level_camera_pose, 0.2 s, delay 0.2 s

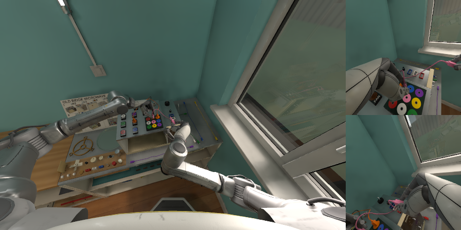R 13 520 393, -43 50 75, 87 0 50, 2, tips 16 37 134, 18 60 136, 7 49 69, -11 47 61. L -131 558 485, 42 88 -22, -50 3 -87, 0, tips 17 -39 134, 17 -61 135, 7 -48 68, -11 -47 60. Base. Head 0 49. Camera 1636, 0 75 66, 100 0 0
R503630348457550575587500550002t500500500i500500500m500500500r500500500 L467639371542588478450503413000t500500500i500500500m500500500r500500500 B500500500 E500500

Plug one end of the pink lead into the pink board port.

R503630348457550575587500550000t498508497i501492497m500500499 L467648371542588478450503413000t503471487i506530485r500501500 E499500
